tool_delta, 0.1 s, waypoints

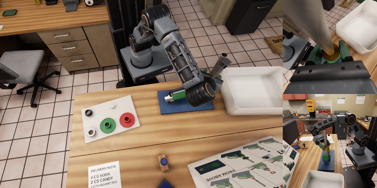R 269 531 371, 51 48 71, 81 -1 -59, 50. Base. Camera 741, -4 87 49, 100 5 0

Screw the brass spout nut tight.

R500499500475501513491
